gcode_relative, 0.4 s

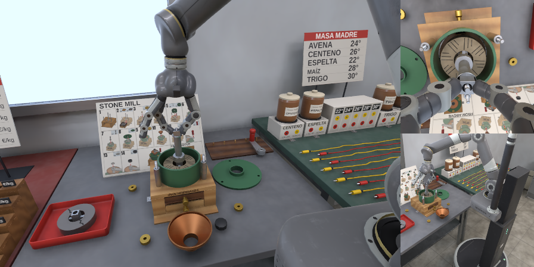R 530 307 256, 0 7 -100, 9 99 7, 13, tips 0 -19 174, 30 95 176, 0 17 176, -30 104 173. Base. Camera -80 323 533, 89 -13 -44, -16 -99 -3

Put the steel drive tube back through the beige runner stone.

G91 G1 X0.0 Y0.5 Z-10.2 A0.0 B0.0 C0.0 S0.0
M100 (thumb) 0.0 -25.5 13.4
M100 (middle) 0.0 38.1 24.5
M100 (ring) 0.0 -2.1 1.6
